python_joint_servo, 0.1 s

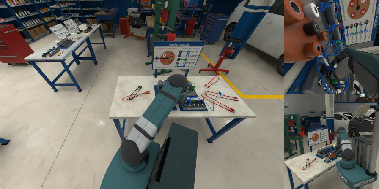R joints 105 55 95 -26 -40, -130 -652 871, -48 -29 -83, 28 -95 16, 1, tips 6 38 123, 16 62 125, 7 45 63. Torso joints 674. Base. Head -65 46. Camera -25 103 1626, 29 -62 -72, -90 -43 0
arm.servo_j([1.838, 0.958, 1.664, -0.452, -0.706])
arm.gripper.move(0.001)
arm.move_thumb(0.006, 0.038, 0.123)
arm.move_index(0.016, 0.062, 0.125)
arm.move_middle(0.007, 0.045, 0.063)
torso.move(0.674)
base.move(0.000, 0.000, 0.000)
head.move(-1.130, 0.810)

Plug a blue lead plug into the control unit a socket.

arm.servo_j([1.837, 0.987, 1.649, -0.452, -0.705])
arm.gripper.move(0.000)
arm.move_thumb(0.018, 0.067, 0.110)
arm.move_index(0.022, 0.031, 0.110)
arm.move_middle(0.007, 0.045, 0.062)
